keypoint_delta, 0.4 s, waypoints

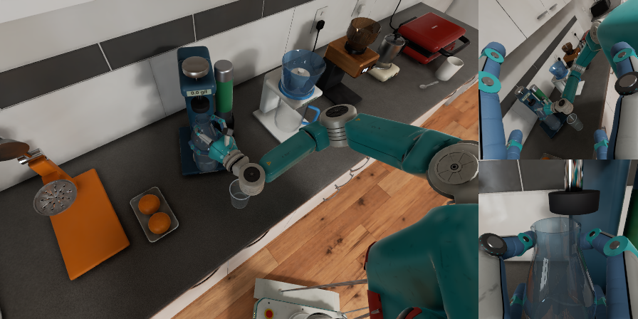R -79 546 448, -64 -1 77, 51 74 44, 86, tips 0 -36 122, 32 0 122, 0 64 124, -59 0 124. L 45 213 -145, 41 7 91, 90 -18 -39, 126, tips 0 73 123, 73 0 123, 0 -73 123, -73 0 123. Camera 772, 4 85 53, 100 -5 0

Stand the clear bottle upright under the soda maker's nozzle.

R493500535508512507493489494t500523492i465500484m505458499r541499496 L500500499501500501501500501
